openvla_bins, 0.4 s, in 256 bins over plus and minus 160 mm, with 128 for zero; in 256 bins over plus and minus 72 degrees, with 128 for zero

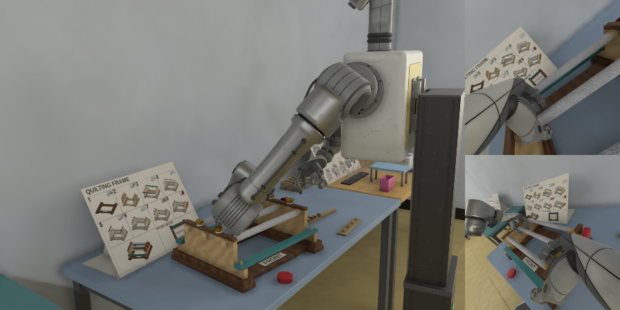R 291 121 1708, -4 76 -64, -92 22 31, 61, tips 12 12 134, 26 90 135, 7 90 135, -11 44 71. L -16 245 1596, 3 97 22, 70 14 -70, 36, tips 14 -24 134, 26 -77 135, 7 -77 135, -11 -44 71. Base. Camera 739, -3 -97 -22

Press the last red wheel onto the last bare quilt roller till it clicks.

118 156 83 145 105 128 151 128 128 128 128 128 128 128 128 128 128 128 128 128 128 128 128 128 128 88 128 128 128 128 128 128 128 128 128 128 128 128 128 128 128
